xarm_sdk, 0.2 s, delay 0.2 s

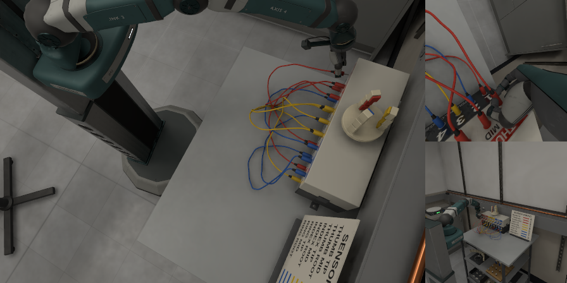R 750 222 130, 34 -51 -79, 3 85 -53, 1, tips 17 35 106, 18 57 108, 7 46 62. Base. Camera 642 -305 945, -22 25 -94, 94 33 -13
arm.set_servo_cartesian([750.4, 221.9, 129.7, -146.4, 17.9, -170.8])
arm.set_gripper_position(10)
arm.move_thumb(17.2, 35.4, 106.4)
arm.move_index(18.3, 57.5, 107.7)
arm.move_middle(6.6, 45.6, 62.3)
base.move(0.0, 0.0, 0.0)

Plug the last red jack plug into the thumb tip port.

arm.set_servo_cartesian([757.5, 222.2, 131.1, -146.3, 17.8, -170.8])
arm.set_gripper_position(5)
arm.move_thumb(18.4, 44.5, 102.3)
arm.move_index(20.0, 47.4, 101.8)
arm.move_middle(6.6, 45.6, 62.4)
